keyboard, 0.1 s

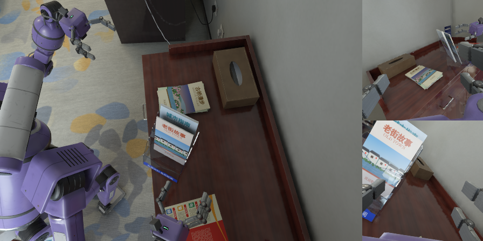R 4 786 68, 40 12 91, 87 -34 -34, 128. L -311 712 603, 85 8 -52, -52 -3 -85, 126. Camera 1770, -2 93 36, 100 2 0

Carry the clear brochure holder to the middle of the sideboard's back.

R> d7 r1 w6 k2 q1 j3 x40 L> d16 f8 s15 k2 q2 j2 x40
